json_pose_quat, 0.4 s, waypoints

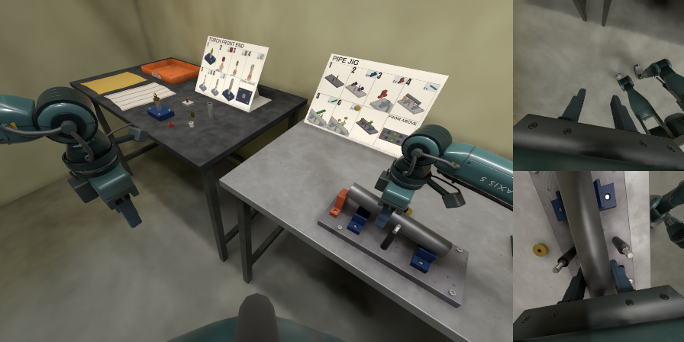R 450 -311 894, 0 -1 -100, -77 64 -1, 42. L 387 254 985, 0 0 -100, -65 -76 0, 46. Base. Head 0 41. Camera 114 0 1334, 75 0 -66, 0 -100 0
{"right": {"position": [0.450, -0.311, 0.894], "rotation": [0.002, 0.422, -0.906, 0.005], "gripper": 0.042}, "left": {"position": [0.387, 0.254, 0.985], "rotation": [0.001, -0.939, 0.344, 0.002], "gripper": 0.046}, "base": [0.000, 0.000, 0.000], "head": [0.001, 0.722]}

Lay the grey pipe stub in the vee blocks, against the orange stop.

{"right": {"position": [0.443, -0.319, 0.896], "rotation": [0.011, 0.423, -0.906, 0.008], "gripper": 0.032}, "left": {"position": [0.387, 0.254, 0.984]}}
